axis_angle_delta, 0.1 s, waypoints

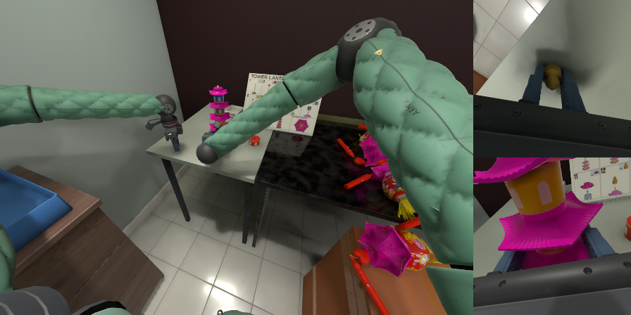R 799 189 81, 99 -1 -14, -1 -100 0, 74. L 730 401 17, 0 0 -100, 94 33 0, 25. Camera 146 18 475, 76 11 -64, 15 -99 0

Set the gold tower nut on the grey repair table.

right position: 0.0 0.0 0.0; rotation: 0.49 0.86 -0.16 0.1; gripper: 3.3
left position: 0.0 0.0 0.0; rotation: -0.01 0.16 0.99 0.9; gripper: 4.4
